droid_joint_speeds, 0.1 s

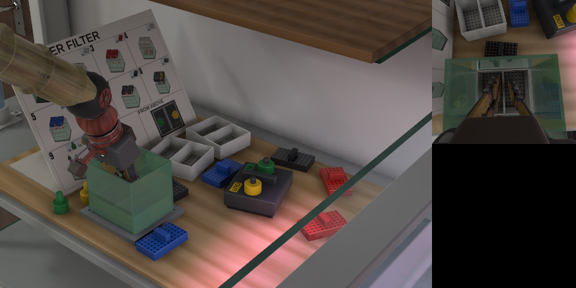R joints -21 -2 13 118 -5 31 12, 525 174 899, 34 8 -94, 22 -98 0, 20. Torso joints 21. Base. Camera -44 -833 1681, 53 69 -50, 79 -61 0

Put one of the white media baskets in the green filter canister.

[0.00, -0.11, -0.15, -0.11, 0.05, 0.36, -0.06, 0.85, 0.000, 0.000, 0.000, 0.00]
